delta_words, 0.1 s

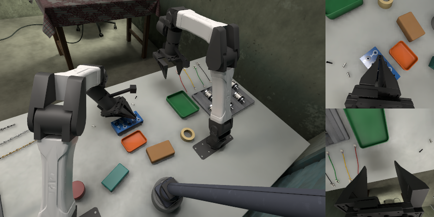R 133 526 639, 2 100 -7, -86 -2 -52, 75. L -24 585 420, 65 76 -10, -19 4 -98, 5. Camera 1440, 13 77 63, 99 -16 0

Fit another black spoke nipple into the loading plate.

R right 0 L down 2 near 1 tipaway 0 close 1
